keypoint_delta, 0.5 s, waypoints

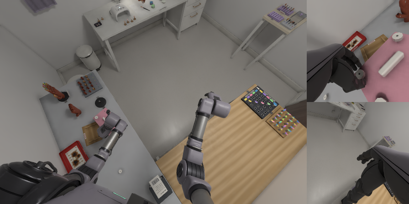R 336 737 279, 0 100 0, 38 0 93, 96, tips 15 -12 123, 26 105 124, 5 106 125, -16 106 122, -40 102 103. L -344 918 127, 1 100 0, 86 -1 51, 32, tips 15 -23 124, 23 -70 125, 5 -70 125, -11 -40 66, -27 -37 59. Base. Camera 1052, 0 93 36, 100 0 0

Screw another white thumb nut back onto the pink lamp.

R500500500 L500500500490500494511500507t500494500i500508500m500508500r500500499l500500500 B500500500
